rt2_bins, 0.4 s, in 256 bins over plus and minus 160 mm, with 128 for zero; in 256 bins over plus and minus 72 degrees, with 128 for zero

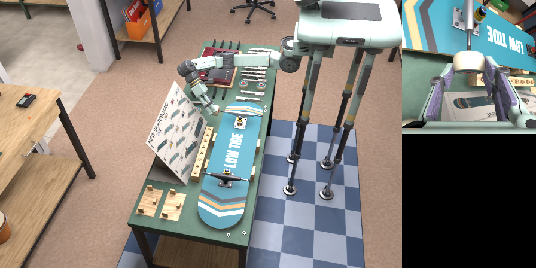R 581 394 115, -61 39 -69, 0 87 50, 50. Base. Camera 243 1694 1346, 21 -66 -72, -97 -23 -7

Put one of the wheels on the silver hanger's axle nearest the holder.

0 121 128 128 128 129 128 191 128 128 128
